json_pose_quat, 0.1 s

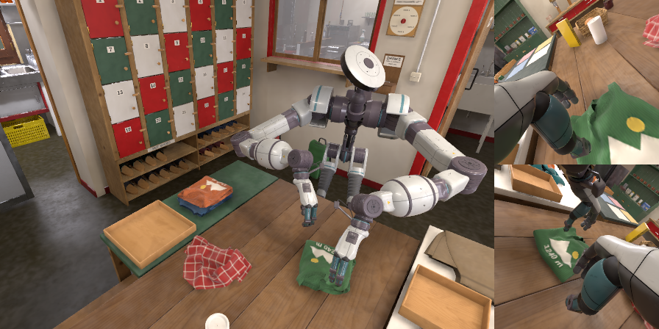R 726 -107 111, 0 0 -100, 89 45 0, 48, tips 21 24 153, 30 92 154, 6 91 155. L 918 57 77, 6 -1 -100, -98 16 -6, 82, tips 21 -7 153, 30 -109 154, 6 -110 154. Base. Camera 1667 -10 902, -80 -32 -51, -38 93 2
{"right": {"position": [0.726, -0.107, 0.111], "rotation": [0.000, -0.523, -0.852, 0.001], "gripper": 0.048, "thumb": [0.021, 0.024, 0.153], "index": [0.030, 0.092, 0.154], "middle": [0.006, 0.091, 0.155]}, "left": {"position": [0.918, 0.057, 0.077], "rotation": [0.019, -0.647, 0.762, -0.026], "gripper": 0.082, "thumb": [0.021, -0.007, 0.153], "index": [0.030, -0.109, 0.154], "middle": [0.006, -0.110, 0.154]}, "base": [0.000, 0.000, 0.000]}

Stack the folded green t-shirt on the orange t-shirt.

{"right": {"position": [0.736, -0.091, 0.110], "rotation": [-0.006, -0.538, -0.843, -0.006], "middle": [0.006, 0.092, 0.155]}, "left": {"position": [0.902, 0.061, 0.089], "rotation": [0.019, -0.627, 0.778, -0.026], "gripper": 0.064, "thumb": [0.021, -0.018, 0.153], "index": [0.030, -0.098, 0.154], "middle": [0.006, -0.100, 0.154]}}
